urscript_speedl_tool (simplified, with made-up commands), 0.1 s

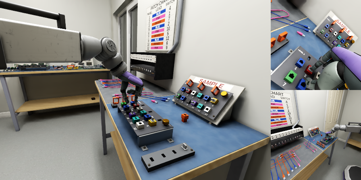R -10 200 504, -1 100 -1, 92 2 39, 4, tips 21 29 123, 21 67 123, 5 29 74, -8 27 70, -18 29 63. Base. Camera 285, 0 29 96, 100 -2 0

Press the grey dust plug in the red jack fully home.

speedl(in_tool([0.002, 0.001, -0.041, 0.00, 0.00, 0.00]), a=5)
rq_move(243)
set_thumb([0.000, 0.000, 0.000])
set_index([0.000, 0.000, 0.000])
set_middle([0.000, 0.000, 0.000])
set_ring([0.000, 0.000, 0.000])
set_little([0.000, 0.000, 0.000])
set_base([0.000, 0.000, 0.00])
